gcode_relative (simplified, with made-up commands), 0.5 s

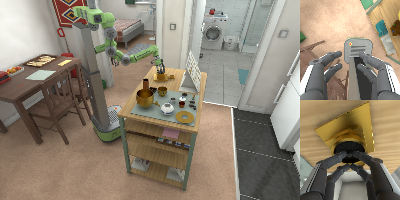R 501 -445 944, 20 -32 -93, 85 52 0, 12, tips 18 -15 147, 18 13 147, -18 7 146, -18 -7 146. L 237 135 894, 0 0 -100, 0 -100 0, 40, tips 18 28 146, 18 -28 146, -18 -28 146, -18 28 146. Base. Camera -604 -1744 1794, 47 66 -58, 80 -59 -2

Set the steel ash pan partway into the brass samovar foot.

T1 G91 G1 X0.0 Y0.0 Z0.0 A0.0 B0.0 C0.0 S26.5
T1 M100 (thumb) 0.0 -6.4 -0.1
T1 M100 (index) 0.0 8.0 -0.1
T1 M100 (middle) 0.0 12.6 0.0
T1 M100 (ring) 0.0 -12.6 0.0
T2 G91 G1 X0.0 Y0.0 Z0.0 A0.0 B0.0 C0.0 S39.9
